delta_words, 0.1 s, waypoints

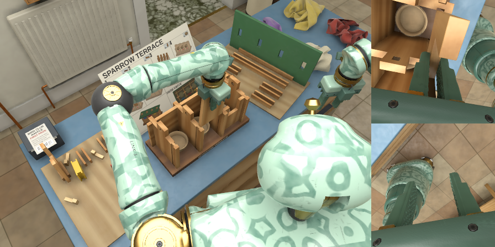R 457 741 564, 0 100 1, 99 0 13, 44. L 82 745 567, 4 100 3, 63 0 -78, 11. Base. Camera 1005, 0 83 55, 100 0 0

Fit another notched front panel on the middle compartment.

R left 1 up 1 tipaway 0 L left 1 up 4 near 1 tipaway 1 tipright 1 close 11 B500500500
